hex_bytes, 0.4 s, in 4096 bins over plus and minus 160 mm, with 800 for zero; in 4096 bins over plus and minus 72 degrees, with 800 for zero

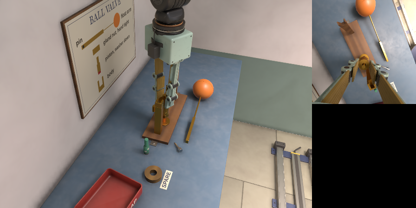R 39 522 686, 0 100 0, 62 1 -78, 37. Camera 645, 1 63 78, 100 -2 0

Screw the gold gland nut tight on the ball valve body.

7FE8008047F7808A06B42
